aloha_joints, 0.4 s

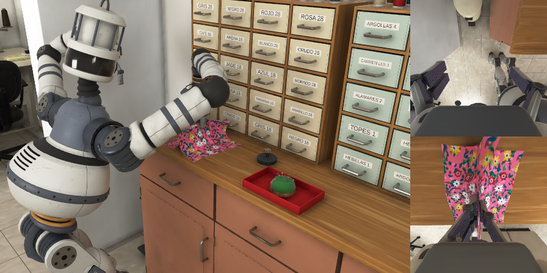R joints 147 28 77 91 -61 -94 61, 428 -115 943, 0 0 -100, -2 -100 0, 2. L joints 169 61 75 104 -54 -115 48, 320 300 1030, 0 0 -100, 0 -100 0, 120. Torso joints 371. Camera -454 -1087 1462, 62 67 -40, 73 -68 0
[2.956, 1.059, 1.302, 1.821, -0.946, -2.013, 0.842, 1.00, 2.569, 0.497, 1.352, 1.585, -1.060, -1.638, 1.072, 0.02, 0.371]

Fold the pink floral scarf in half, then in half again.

[2.956, 1.058, 1.302, 1.821, -0.946, -2.013, 0.841, 1.00, 2.642, 0.442, 1.369, 1.455, -0.994, -1.735, 1.023, 0.01, 0.371]
